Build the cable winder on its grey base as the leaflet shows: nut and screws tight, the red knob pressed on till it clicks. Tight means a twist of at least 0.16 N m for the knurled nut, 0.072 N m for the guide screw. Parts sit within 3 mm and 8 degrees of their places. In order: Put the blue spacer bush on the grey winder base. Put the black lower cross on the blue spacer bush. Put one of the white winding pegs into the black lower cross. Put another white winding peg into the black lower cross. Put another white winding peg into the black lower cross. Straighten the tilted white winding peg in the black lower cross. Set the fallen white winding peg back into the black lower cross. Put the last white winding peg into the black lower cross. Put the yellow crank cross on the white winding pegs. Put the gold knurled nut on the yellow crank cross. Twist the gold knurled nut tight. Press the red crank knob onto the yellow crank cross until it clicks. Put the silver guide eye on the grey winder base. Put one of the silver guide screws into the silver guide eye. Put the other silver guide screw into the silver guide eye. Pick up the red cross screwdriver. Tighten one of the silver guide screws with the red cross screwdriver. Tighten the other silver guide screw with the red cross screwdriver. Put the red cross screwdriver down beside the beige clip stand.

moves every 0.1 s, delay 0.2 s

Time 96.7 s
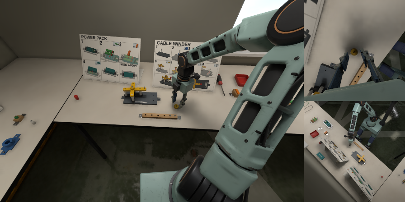C549 R537646369499600500559500419045e565522305

hold
hold
hold
hold
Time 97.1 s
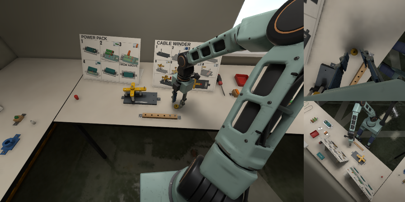C549 R537646369499600500559500419045e565522305

hold
R499508500
R498516499
R498517499
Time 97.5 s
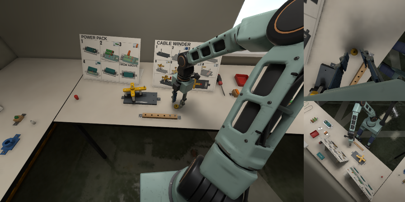C549 R537646369499600500559500419045e565522305

R499512499
R500506500
R500502500
hold
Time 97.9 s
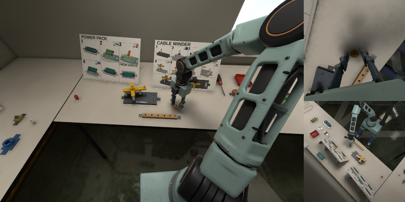C549 R536653369499600500559500419045e565524309

R500500500500500500460
R500501500500500500460
R500501500500500500460
R500500500500500500461
hold
